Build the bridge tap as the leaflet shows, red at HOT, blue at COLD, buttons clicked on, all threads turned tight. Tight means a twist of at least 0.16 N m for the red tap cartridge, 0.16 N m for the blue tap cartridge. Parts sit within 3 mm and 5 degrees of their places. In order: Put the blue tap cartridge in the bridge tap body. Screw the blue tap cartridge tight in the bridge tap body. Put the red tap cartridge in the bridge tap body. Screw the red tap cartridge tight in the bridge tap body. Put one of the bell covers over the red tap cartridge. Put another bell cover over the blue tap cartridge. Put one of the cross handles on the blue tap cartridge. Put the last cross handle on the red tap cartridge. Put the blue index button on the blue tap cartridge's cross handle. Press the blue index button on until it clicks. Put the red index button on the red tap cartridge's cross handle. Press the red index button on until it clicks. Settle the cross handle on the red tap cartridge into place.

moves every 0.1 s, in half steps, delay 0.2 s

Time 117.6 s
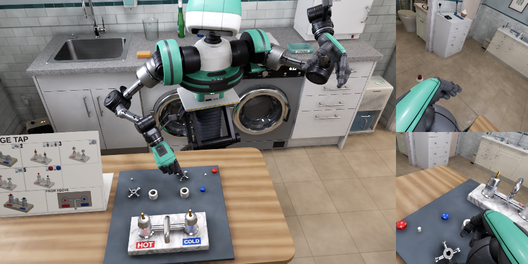C539 R482713456536592514537500407028t515517624i515577625m506543574r490540566l479539559e408689539 L598612456450563441416481551096t515512623i521394624m504394625r487393622l472396602e631648534

R502504500t500503500i500497500
R509518505t500505500i500495500
R517534508i500495500
R517544506t500504500i500495500
R511544505t500504500i500495500
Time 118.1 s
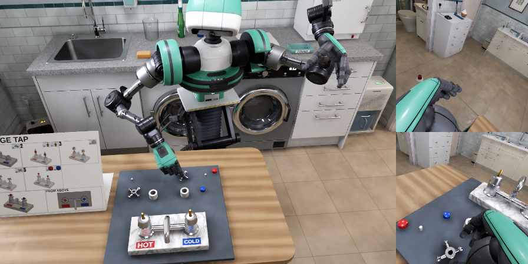C539 R484716456536592514537500407022t515520624i515573625m506543574r490540566l478539560e409690539 L598612456450563441416481551096t515512623i521394624m504394625r487393622l472396602e631648534

R504532501i500495500
R500520502t500504500i500494500
R500510500t499504500i500494500
Rt500504500i501494500
Rt500504500i501494500
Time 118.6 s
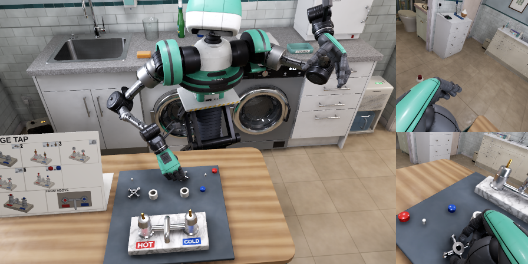C539 R485724457536592515537500407013t515526624i515565626m506543574r490540566l478539560e410692541 L598612456450563441416481551096t515512623i521394624m504394625r487393622l472396602e631648534

Rt500504500i500494500
Rt500503499i500496499
Rt501512497i502488496m500500498r500501498l500501498
R500498502t502520494i504480492m500500497r500500497l501500497
R500490500t502523492i504479491m500500497r500500497l501501497
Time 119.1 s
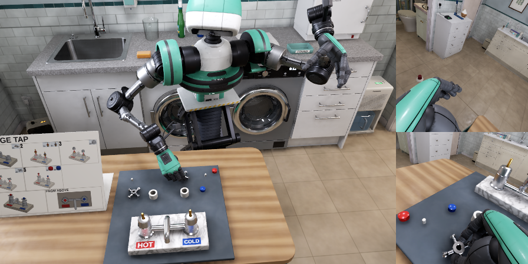C539 R485724457536592514537500407009t515528624i516560626m506543574r490540565l478539559e410692541 L598612456450563441416481551096t515512623i521394624m504394625r487393622l472396602e631648534

R500476498500504500500t502524492i503478491m500500497r500500497l501501497
R500448484500516500500m500500497r500500497
R501424464500530500500m500500497r500500497l500500498
R502418435500546500500t503523492i504478491m500500497r500500497l500500498e520508435
R505426413500558500500e535512411
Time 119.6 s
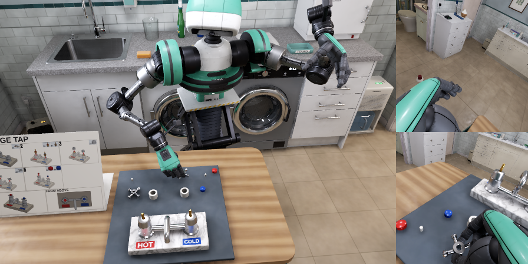C539 R485714453537592511526500404007t515529624i516560625m506543569r490540561l479540555e410692537 L598612456450563441416481551096t515512623i521394624m504394625r487393622l472396602e631648534

R507432398500564502500m500500497r500501497l500501498e545510397
R506434394498564502500
R506438394498566500500m500500497l500501498
R508444394498568500500
R510452390498564500500m500501498r499501499l500501499
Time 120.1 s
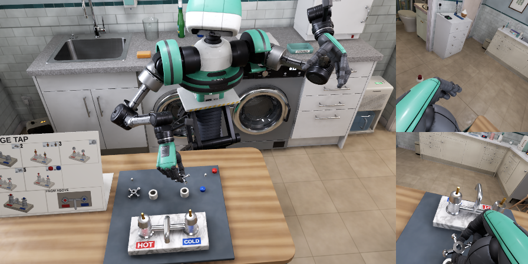C539 R486697427537592490471500404007t515529624i516560625m507544565r490541557l478541552e423693511 L598612456450564441416481551096t515512623i521394624m504394625r487393622l472396602e631648534

R510462388500558500500
R509484400500542502500
R506500421498526502500m500501499r500502499
R502508455
hold
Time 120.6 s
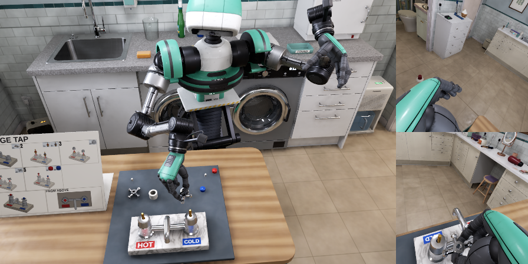C539 R488689400528593475433500426008t515529624i516560625m507545563r490542556l478542551e445687490 L598613456450564441416481550096t515512623i521394624m504394625r487393622l472396602e631648534

hold
hold
hold
hold
hold
R515498488500492500500
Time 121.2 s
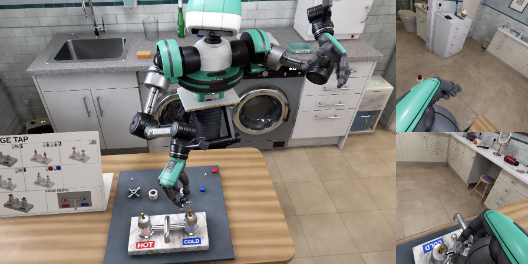C539 R488690398528592474432499426008t515529624i516560625m507545562r490543556l478542551e446686489 L598612456450563441416481551096t515512623i521394624m504394625r487393622l472396602e631648534

R527500476500482500500
R529502476500482500500
R520504483500486500500
R511500491500492498500
hold
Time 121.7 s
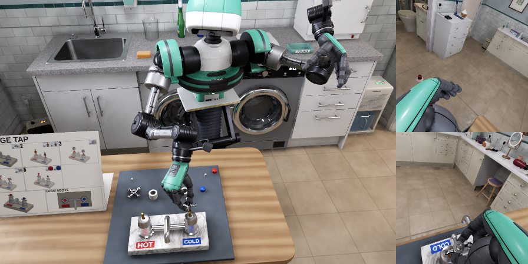C539 R493690394530593477440499420008t515529624i516560625m507545562r490543556l478542551e448685487 L598612456450563441416481551096t515512623i521394624m504394625r487393622l472396602e631648534

hold
hold
hold
R500502500
R498506500
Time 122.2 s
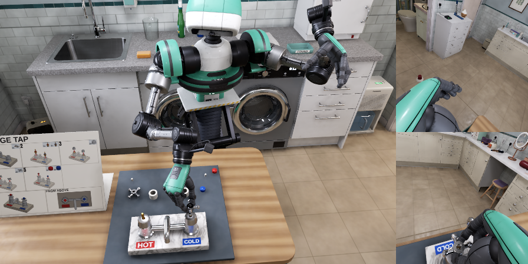C539 R494690393531592478442500418008t515529624i516560625m507545562r490543556l478542551e449685487 L598612456450563441416481551096t515512623i521394624m504394625r487393622l472396602e631648534

R498508498
R498508498
R500508500
R500510500
R500508500
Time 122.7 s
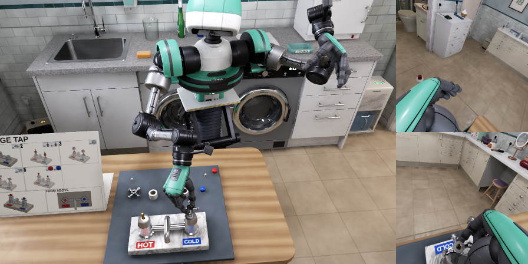C539 R493692393531592478442500418008t515529624i516560625m507545562r490543556l478542551e448686488 L598612456450563441416481551096t515512623i521394624m504394625r487393622l472396602e631648534

R500508502
R500510500
R500510500
R500508502
R500508500
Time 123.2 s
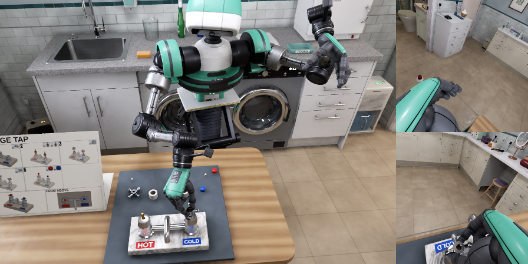C539 R493695393531592478442500418008t515529624i516560625m507545562r490543556l478542551e448687489 L598612456450563441416481551096t515512623i521394624m504394625r487393622l472396602e631648534

R500508500
R500510500
R500510502
R500508502
R500504500
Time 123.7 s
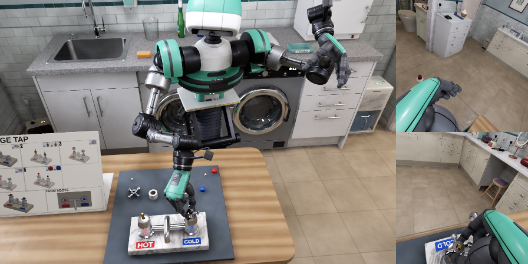C539 R493698393531592478442500418008t515529624i516560625m507545562r490543556l478542551e448688489 L598612456450563441416481551096t515512623i521394624m504394625r487393622l472396602e631648534

hold
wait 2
Rt501512497i502488496
R500500502t499500500i500499500
Rt500499500i500501500
R500496500t500499500i500501500
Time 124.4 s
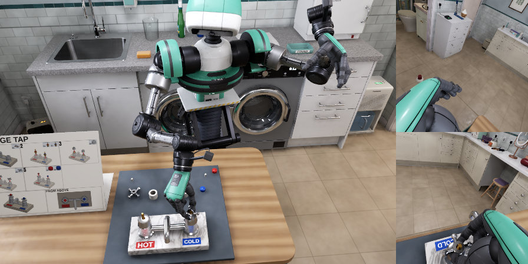C539 R494698393531592478442500418009t515528624i516560626m507545562r490543556l478542551e448688489 L598612456450563441416481551096t515512623i521394624m504394625r487393622l472396602e631648534

R500484500t500499500i500502500
R496470503500502500500t500498500i499502500
R480462517500512500500t500492499i499510499m500499504r500498504l501498502
R460466535500524500500t500488500i499514500m500500505l500499503
R437490557500534500500t500492500i500512500m500499508r500498507l501498505
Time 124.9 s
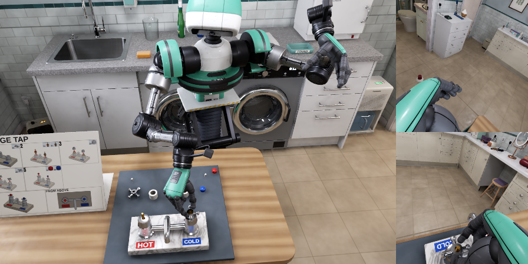C539 R492693394531592477439500420015t515525624i515565626m507545563r490543556l478542551e448687489 L598612456450563441416481551096t515512623i521394624m504394625r487393622l472396602e631648534

R421514571498538500500m500500506r500500504l500499504
R413530576500540500500m500499505r500500504
R413534576500540500500m500499504r500500502l500500502e445526558
R413538574500540500500r500500502e445522560
R415542574500540500500r500500502l500500502e450522563
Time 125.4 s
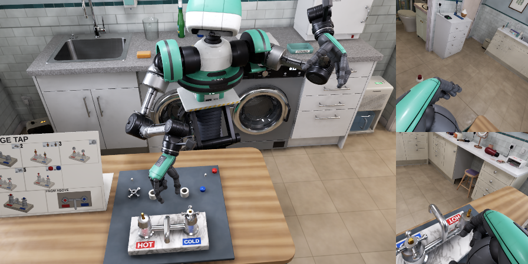C539 R472696411522592467417500444028t515516624i515577626m507544573r490541564l478540557e436693500 L598612456450563441416481551096t515512623i521394624m504394625r487393622l472396602e631648534

R417548573500538500500e456522568
R419550571500538502500r500499501e461518572
R417548571500536502500r500499501l501500501
R419544571502532500500
R428532564502524500500l501499501
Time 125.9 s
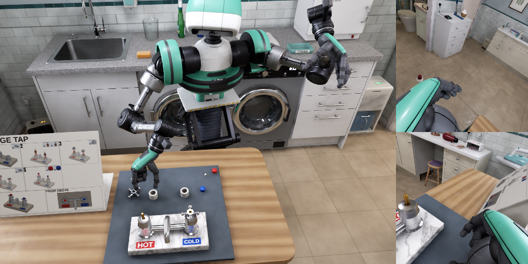C539 R450708430510591461403500475028t515516624i515577626m507543574r490540566l478540559e425699519 L598612456450563441416481551096t515512623i521394624m504394625r487393622l472396602e631648534

R442520550500514502500
R465510529500506502500
R487504510
hold
hold
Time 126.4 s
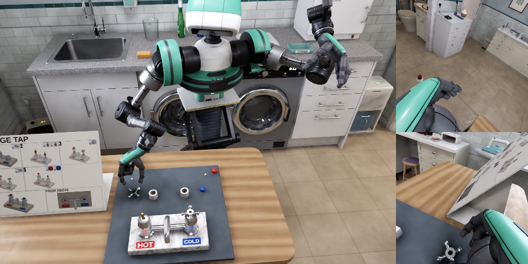C539 R438713440506591460401500486028t515516624i515577626m507543574r490540566l479539560e420700531 L598612456450563441416481551096t515512623i521394624m504394625r487393622l472396602e631648534

R501518492500502500500t500503500i500496500
R500536484t500505500i500494500e503502494
R500546484500502500500t500505500i500494500e504502497
R501542490t500504500i500494500
R499532496t500504500i500494500
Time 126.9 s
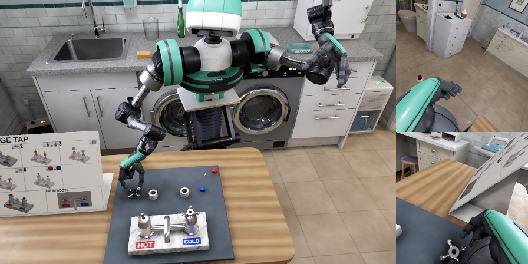C539 R438719437505592460401500488022t515520624i515572626m507543574r490540566l479539560e420700531 L598612456450563441416481551096t515512623i521394624m504394625r487393622l472396602e631648534

R500522500t500504500i500494500
R500510502t500504500i500494500
Rt500504500i500494500
Rt500504500i501493500
Rt500504500i501493500
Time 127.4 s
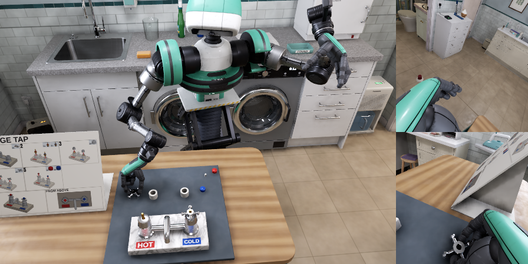C539 R438724437505592460401500488012t515526624i515563626m507543574r490540566l479539560e421701532 L598612456450563441416481551096t515512623i521394624m504394625r487393622l472396602e631648534

Rt500501500i500497499
Rt500510497i501490496m500500499r500500498l500501498
R500498500t502519494i503482492m500500497r500500497l500500497
R500490500t502524492i504478491l501500497
R500476498m500500497r500500497l501500497
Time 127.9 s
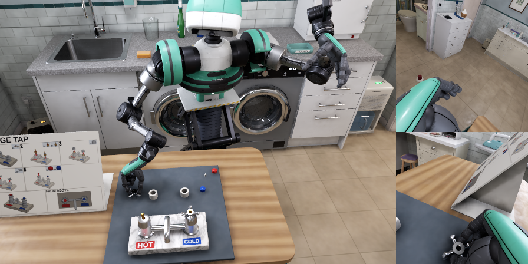C539 R438724437505592460401500488008t515528624i516559625m507543573r490540565l479539558e421701532 L598612456450563441416481551096t515512623i521394624m504394625r487393622l472396602e631648534

R502446486500490500500m500500497r500500497
R506422471502478500500i504478491m500500497r500500497l500500498
R513410448502466500500m500500497r500500497l500500498e483468448
R518412425500456500500e484460440
R521416413500448500500m500500497r500501497l500501498e489458435
